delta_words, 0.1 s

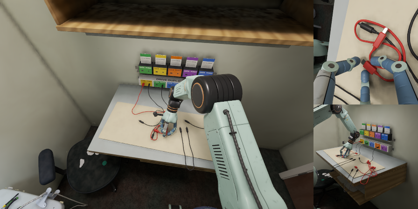R 53 710 373, -22 85 -48, 36 53 77, 25, tips 0 -21 147, 18 9 146, -19 9 146. Base. Head 8 50. Camera 1555, 0 77 64, 100 0 0

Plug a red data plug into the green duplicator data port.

R down 4 tipaway 0 open 2t500500500i501502501m500503501 B500500500
